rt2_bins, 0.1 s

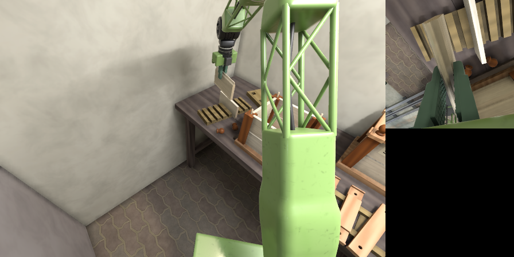R 874 201 243, 0 0 -100, 53 -85 0, 12. Base. Camera 20 208 723, 69 12 -71, 17 -99 0

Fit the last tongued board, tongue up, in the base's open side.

0 120 116 140 128 129 119 255 128 128 128
